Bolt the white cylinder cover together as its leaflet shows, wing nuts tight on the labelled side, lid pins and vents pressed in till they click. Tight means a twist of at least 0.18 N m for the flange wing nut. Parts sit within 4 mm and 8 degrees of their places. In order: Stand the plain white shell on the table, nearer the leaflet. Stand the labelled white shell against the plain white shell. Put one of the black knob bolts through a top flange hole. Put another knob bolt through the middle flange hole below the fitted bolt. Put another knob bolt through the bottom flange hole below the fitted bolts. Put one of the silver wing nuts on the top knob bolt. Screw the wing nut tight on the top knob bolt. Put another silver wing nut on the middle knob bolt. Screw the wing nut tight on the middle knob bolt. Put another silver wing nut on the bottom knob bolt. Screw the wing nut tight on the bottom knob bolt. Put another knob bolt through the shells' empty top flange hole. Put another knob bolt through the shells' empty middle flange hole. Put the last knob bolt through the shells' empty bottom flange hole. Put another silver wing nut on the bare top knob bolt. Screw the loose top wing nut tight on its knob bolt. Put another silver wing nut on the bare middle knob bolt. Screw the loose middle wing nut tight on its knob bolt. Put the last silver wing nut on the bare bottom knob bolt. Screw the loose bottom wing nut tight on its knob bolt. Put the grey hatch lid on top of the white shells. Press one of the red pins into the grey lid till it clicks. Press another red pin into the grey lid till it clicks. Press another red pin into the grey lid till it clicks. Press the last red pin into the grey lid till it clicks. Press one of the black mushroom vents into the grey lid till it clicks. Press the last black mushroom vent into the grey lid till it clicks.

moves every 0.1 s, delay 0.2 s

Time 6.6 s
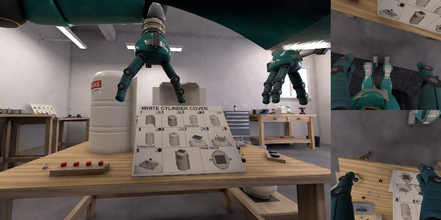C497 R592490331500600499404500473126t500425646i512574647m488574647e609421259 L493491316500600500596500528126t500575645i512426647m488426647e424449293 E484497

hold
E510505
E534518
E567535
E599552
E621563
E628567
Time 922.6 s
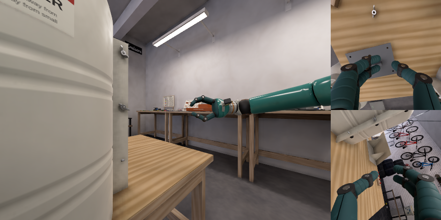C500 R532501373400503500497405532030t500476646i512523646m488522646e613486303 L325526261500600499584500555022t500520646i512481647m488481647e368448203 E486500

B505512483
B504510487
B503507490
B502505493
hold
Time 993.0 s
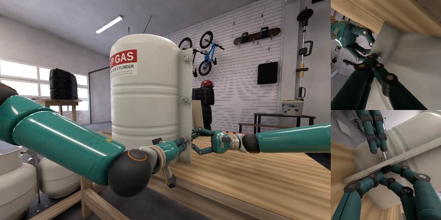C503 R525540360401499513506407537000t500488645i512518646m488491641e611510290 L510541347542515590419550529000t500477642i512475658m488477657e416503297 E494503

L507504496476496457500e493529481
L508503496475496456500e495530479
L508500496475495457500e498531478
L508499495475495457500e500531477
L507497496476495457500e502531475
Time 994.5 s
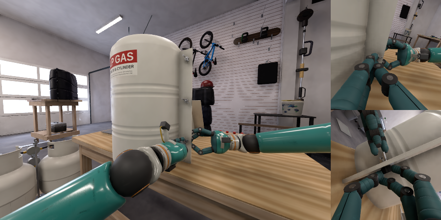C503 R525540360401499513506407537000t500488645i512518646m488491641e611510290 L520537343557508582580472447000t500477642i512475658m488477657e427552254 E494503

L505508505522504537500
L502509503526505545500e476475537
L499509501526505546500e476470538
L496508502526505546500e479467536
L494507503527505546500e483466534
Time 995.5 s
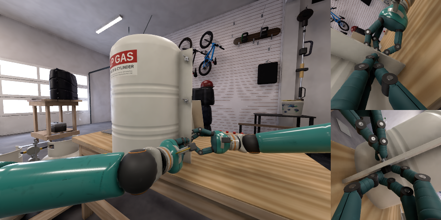C503 R525540360401499513506407537000t500488645i512518646m488491641e611510290 L518544347552519583524590465000t500477642i512474658m488480657e415529280 E494503

hold
L496499503511502519500e499482514
L492499505522504538500e499469524
L491497506526505544500i500512499e501466524
L492496506525505542500i500515498m500506499e503469521
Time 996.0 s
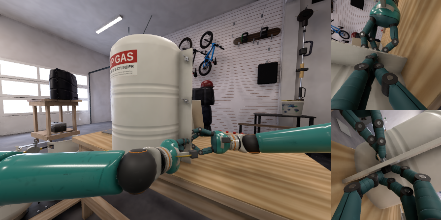C503 R525540360401499513506407537000t500488645i512518646m488491641e611510290 L517545347550520584504597475000t500477642i512473658m488480657e414525284 E494503

L495495504515502526500i500519498m500506499e503481512
L498496502505500509500i500521497m500506499e502492505
L500497501501500501500i500524497m500507499
Li500525496m500508499
L500498501501500501500i500527496m500509499
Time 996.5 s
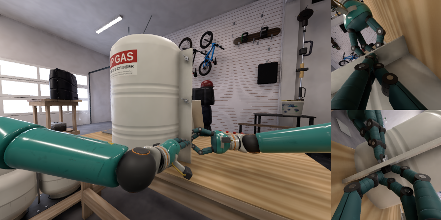C503 R525540360401499513506407536000t500488645i512518646m488491641e611510290 L514544349545519587449586507000t500477643i512471658m488484656e415513292 E494503

L499498502505500508500i500528495m500510499
L499497502508501513500i500530494m500511498
L500498502506500510500t500484488i500531494m500514497
Lt500484489i500533493m500512498
Li500535492m500513497
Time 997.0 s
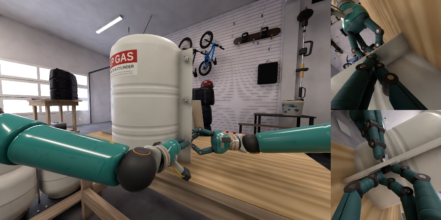C503 R525540360401499513506407537000t500488645i512518646m488491641e611510290 L513543349544518588441579514000t500479643i512473658m488486657e416511293 E494503

Lt500483488i500537491
L499500502501500502500i500538490m500514496
L498499502505501510500t500484489i500540489m500513497
L498499503509502517500t500483488i500541488m500514496e505486508
L498499503507501513500t500484489i500543487
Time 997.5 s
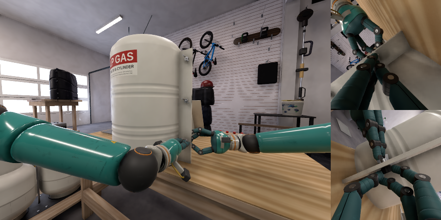C503 R525540360401499513506407536000t500488645i512518646m488491641e611510290 L514543350544517588437576516000t500479644i512475658m488489656e416510294 E494503

Li500545486
Li500546484
Lt500483488i500547483
L498502502498498498500t500484489i500548483m500511497
L499504500490497484500t500482488i500549481
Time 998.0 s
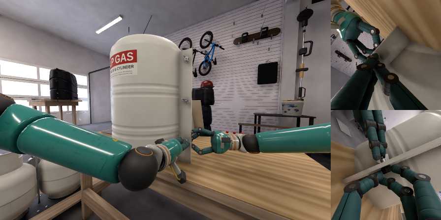C503 R525540360401499513506407536000t500488645i512518646m488491641e611510290 L513542350543516589427563524000t500479644i512477658m488492655e418506296 E494503

L501506499482496470500i500549481e493521487
L502507498478495463500t500484489i500549480e493525485
L503507497477495462500t500482488i500533490m500512497e495527483
L504506495477495462500t500483489i500513497m500505499e496528481
L505505494478496464500i500507499m500503500
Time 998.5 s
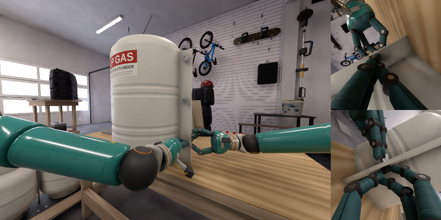C503 R525540360401499513506407536000t500488645i512518646m488491641e611510290 L515543349546518587456590505000t500480644i512483657m488490655e416514292 E494503

L503503495486498477500i500506499m500503499
Ri500469485 L501500498495499492500i500507499m500505499
Li500508499m500507499
Lm500504499
L500501499499500498500m500506499
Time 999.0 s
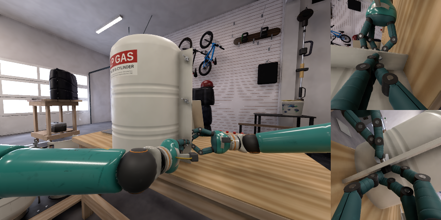C503 R525540360401499513506407537000t500488645i512518646m488491641e611510290 L517544347549520585503597476000t500477643i512477657m488484657e414524284 E494503

L500500497495499491500i500509499m500507499
L501499495491498485500m500505499
L500499493491498484500i500509499e498511489
L499499492493499487500i500510499
L497500493496499493500m500508499
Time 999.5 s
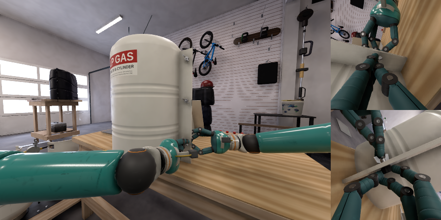C503 R525540360401499513506407537000t500488645i512518646m488491641e611510290 L517544346550520584515594469000t500477642i512476658m488483657e414527281 E494503

L497500494
L498499497i500510499
Lm500508498
hold
hold
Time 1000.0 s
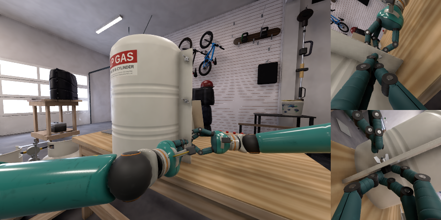C503 R525540360401499513506407537000t500488645i512518646m488491641e611510290 L516544343552519584527589463000t500477642i512475658m488482657e413530278 E494503

Rt500513494i500483494m500495497 L505501507m500504500
Rt500501500i500499500m500499500 L508500513m500502500
Rt500499500i500501500m500502500 L504499506m500505499
R500500501t500497500i500502500m500503500 L498500496m500510498
Rt500496500i500503500m500504500 L496499491m500511498
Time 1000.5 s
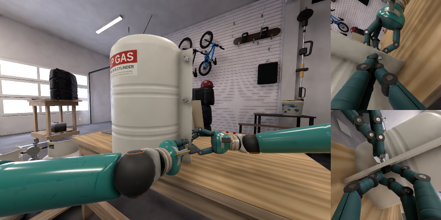C503 R525540360401499513506407537001t500487645i512519647m488491641e611510290 L518544345551519584527589463000t500477642i512475658m488480657e415530279 E494503

Rt500492500i500507500m500515503 L498494490e495498500
Rt500492500i500509499m500524504 L502486485e498496503
R501500500t500493500i500505499m500524504 L506479480e502497504
R505500499t500494501i500499500m500517503 L507479481e504498504
R511500498t500495501i500496501 L505485486e504499503
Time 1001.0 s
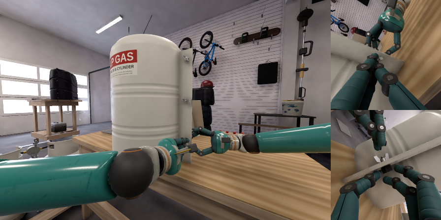C503 R525540361401499513506407537018t500480645i512526647m488505643e611510290 L517541341551519584527589463000t500477643i512476658m488481657e413529279 E494503

R519500499i500495500m500505501 L503492493
R523500499t500500499
R521500499t500501500
R515500498
R507500499t500501500
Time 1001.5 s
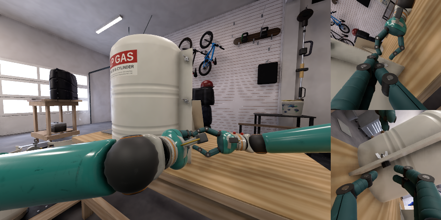C503 R533540360401499513506407537031t500474646i512524647m488522646e613509288 L520534334551519584527589463000t500477643i512476658m488481657e415529280 E494503

R502500500
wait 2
Lt500491494i500507499m500506499
Lt500516507i500492499m500488500
Lt500548513i500470496m500466497
Lt500580508i500457492m500453492
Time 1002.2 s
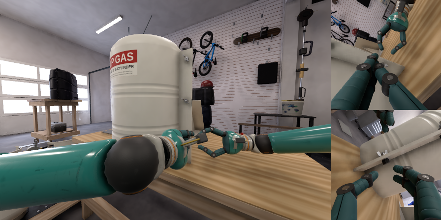C503 R537540360401499513506407537030t500476645i512523646m488523646e615508287 L520534335551519584527589463000t500478643i512476658m488481657e415529280 E494503

Lt500582500i500459490m500451491
Li500474492m500474492
Lt500527491i500487495m500483493
Lm500492496
hold
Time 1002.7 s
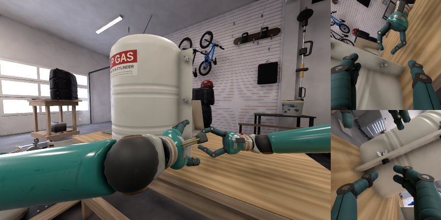C503 R537540360401499513506407537030t500476645i512523646m488523646e615508287 L520534335551519584527589463114t500564651i512431649m488434651e415529280 E494503

L498501498499501501500t500493499i500508500m500506499
L493504495497502503500t500488500i500512500m500511500
L486509489493504506500t500488499i500511499m500510499
L478514482489506510500t500491499i500510499m500509499
L471519477485508513500t500494500i500511500m500510500e466469504
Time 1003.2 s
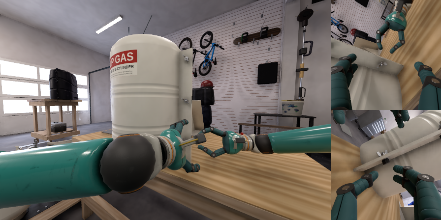C503 R537540360401499513506407537030t500476645i512523646m488523646e615508287 L518535334552522582524589461116t500567646i512434647m488434648e413528280 E494503

L464523473482510515500t500495500i500512500m500511500e461460503
L460523472482510515500t500495500i500512500m500511500e461457499
L457523470482509516500t500493500i500511500m500511500e463456496
L455521472482509515500t500492500i500512500m500511500e467456492
L454520474482508514500t500492500i500512500m500512500e470458489
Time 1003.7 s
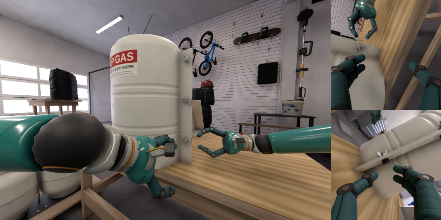C503 R537540360401499513506407537030t500476645i512523646m488523646e615508287 L501547320554555563496577436088t500556646i512452647m488450647e394511281 E494503

L452519476483507514500t500491500i500512500m500512500e473459487
L450517478483506513500t500491500i500512500m500512500e477460485
L449516481483505512500t500491500i500511500m500512500e479462483
L448514485484504512500t500489500i500505500m500506500
L445512488485503511500t500488500i500504500m500506500
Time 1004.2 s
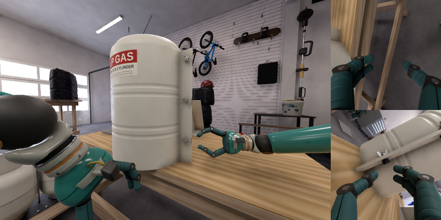C503 R537540360401499513506407537030t500476645i512523646m488523646e615508287 L474558305542584533469548418058t500543646i512469647m488467647e378488274 E494503

L444511490485501510500t500488500
L444509494485500510500t500497499i500505499m500505499
L444507496485499509500t500488496i500511497m500512497
L442505499486497508500t500496499i500502499m500503499
L442502502488495507500t500488497i500506498m500507498
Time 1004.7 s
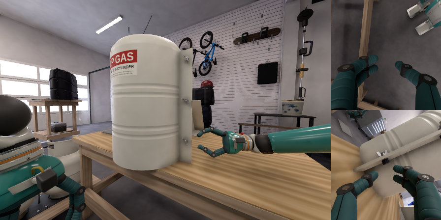C503 R537540360401499513506407537030t500476645i512523646m488523646e615508287 L444564298526597505460516410034t500528645i512477647m488477647e370475262 E494503

L442500504489493507500t500502502i500494501m500494501e495489489
L442498506489492506500i500495502
L442495508491491504500
L443493509492490503500
L443491510494489503500i500499500
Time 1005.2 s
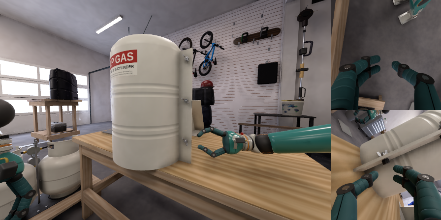C503 R537540360401499513506407537030t500476645i512523646m488523646e615508287 L411565298514598484469489405025t500522645i512479646m488480646e366469254 E494503

L444489510495488503500
L443486509497486502500
L443484508499485501500
L444482506500485500500
L444480504502485500500e499496497
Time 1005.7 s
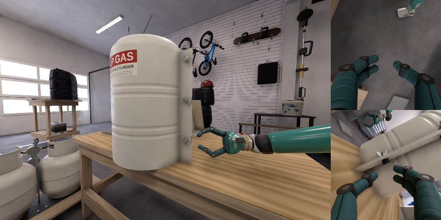C503 R537540360401499513506407537030t500476645i512523646m488523646e615508287 L380559303516596477492478403030t500524645i512477647m488477646e365467250 E494503

L445478501504484500500e499492493
L447476496505484500500
L448476490507483500500
L449475485509483500500
L455476482509484500500
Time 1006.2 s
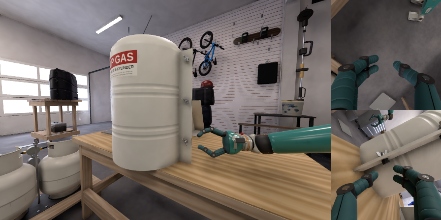C503 R537540360401499513506407537030t500476645i512523646m488523646e615508287 L350548304522597487521482404030t500524645i512477647m488477646e364465247 E494503

L462479481509486500500
L472484484508489500500
L481489487505493500500
L490494493503496501500
L497498497
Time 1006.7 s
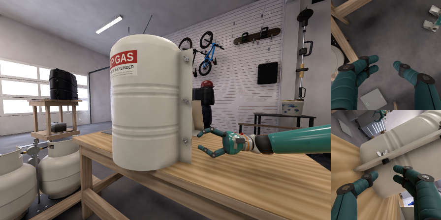C503 R537540360401499513506407537030t500476645i512523646m488523646e615508287 L327536295523597510547497412030t500524645i512477647m488477646e363461236 E494503

L500500499
hold
hold
B500501499
B501503497
B502505493
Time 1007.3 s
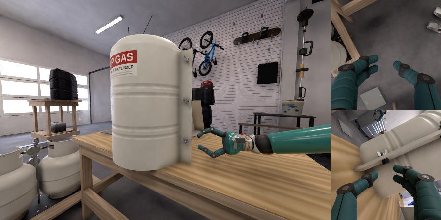C503 R537540360401499513506407537030t500476645i512523646m488523646e615508287 L325534293522597513550500414030t500524645i512477647m488477646e363460233 E494503

B504508490
B505511486
B506514482
B507517479
B508520476
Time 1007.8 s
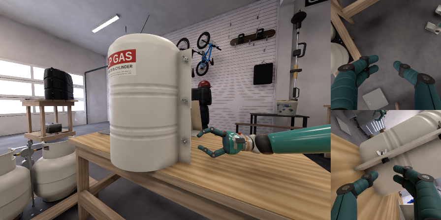C503 R537540360401499513506407537030t500476645i512523646m488523646e614508287 L325534293522597513550500414030t500524645i512477647m488477646e362460233 E494503

B509522473
B511524470
B512526468
B512528465
B513530462
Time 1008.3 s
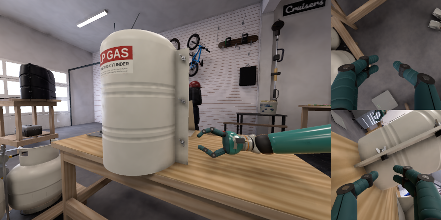C503 R537540360401499513506407537030t500476645i512523646m488523646e615508288 L325534293522597513550500414030t500524645i512477647m488477646e363460234 E494503

R500500500 B514531460
B515533459
B516534457
B516536455
B516537454
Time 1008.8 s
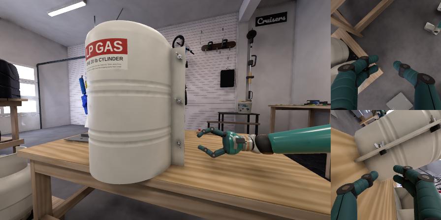C503 R537540360401499513506407537030t500476645i512523646m488523646e614508287 L325534293522597513550500414030t500524645i512477647m488477646e362460234 E494503

B517537453
B518538452
B517538452
B517538452
B517538452
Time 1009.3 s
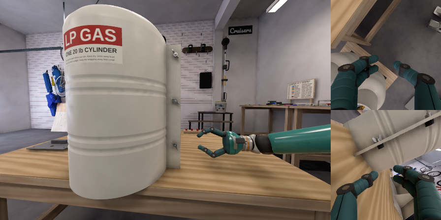C503 R537540360401499513506407537030t500476645i512523646m488523646e614508287 L325534293522597513550500414030t500524645i512477647m488477646e363460234 E494503

B517538452
B517537453
B517536454
B516535455
B516535456
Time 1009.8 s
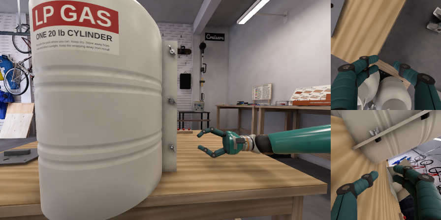C503 R537540360401499513506407537030t500476645i512523646m488523646e615508287 L325534293522597513550500414030t500524645i512477647m488477646e363460234 E494503

B515534458
B514532460
B514531461
B513529464
B512526467
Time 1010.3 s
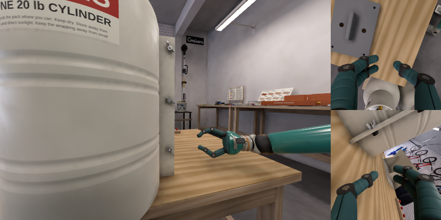C503 R537540360401499513506407537030t500476645i512523646m488523646e615508287 L325534293522597513550500414030t500524645i512477647m488477646e363460234 E494503

B511524469
B509522472
B508520475
B507518478
B506515481
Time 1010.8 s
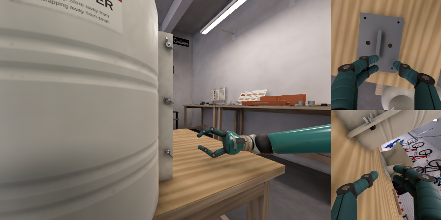C503 R537540360401499513506407537030t500476645i512523646m488523646e615508287 L325534293522597513550500414030t500524645i512477647m488477646e363460233 E494503

B505512485
B504509489
B503507492
B502504495
hold
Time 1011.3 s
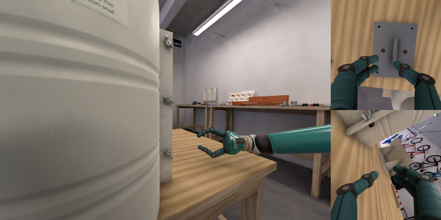C503 R537540360401499513506407537030t500476645i512523646m488523646e615508287 L325534293522597513550500414030t500524645i512477647m488477646e363460234 E494503

hold
hold
hold
hold
E505501
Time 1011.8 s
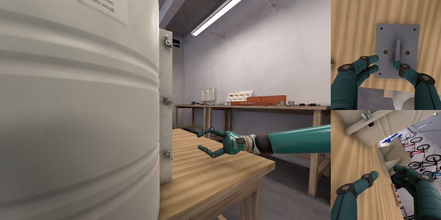C503 R537540360401499513506407537030t500476645i512523646m488523646e614508287 L325534293522597513550500414030t500524645i512477647m488477646e363460234 E494503

E526504
E558509
E591513
E612516
E616517
E602515
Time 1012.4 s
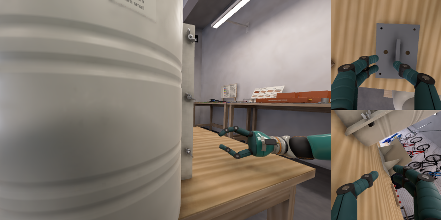C505 R563539349406499533513407535030t500476645i512523646m488523646e625508263 L342533327524597508532500405030t500524645i512477647m488477646e367459261 E505505

E570510
hold
hold
hold
hold
